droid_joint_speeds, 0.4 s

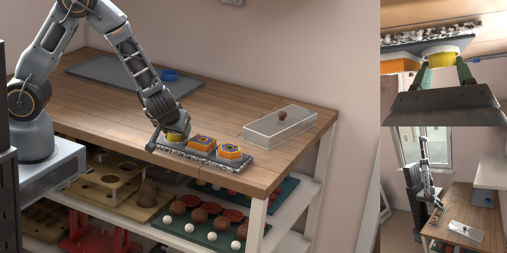R joints 65 21 127 75 44 47, 344 -302 55, 70 9 -70, -12 99 1, 52. Torso joints 469. Base. Camera -1087 -1094 827, 80 42 -42, 49 -87 7

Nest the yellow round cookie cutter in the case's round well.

[0.00, 0.00, -0.01, -0.01, 0.01, 0.00, 0.28, 0.000, 0.000, 0.000, 0.000]
